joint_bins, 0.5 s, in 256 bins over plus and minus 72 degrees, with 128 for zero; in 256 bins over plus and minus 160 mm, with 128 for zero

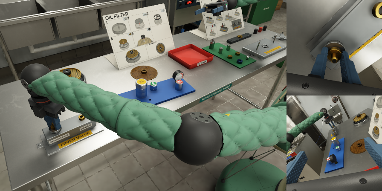R joints -30 122 41 124 39 24 -87, 656 -127 280, 27 96 -7, 91 -28 -31, 110. L joints -49 119 43 64 -69 89 -83, 807 786 74, 0 0 -100, -98 -21 0, 25. Torso joints 468. Base. Camera 221 1031 657, 46 -63 -63, -80 -59 1

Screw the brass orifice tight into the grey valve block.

128 128 128 128 128 128 128 255 124 126 135 127 125 130 33 1 128 128 128 128
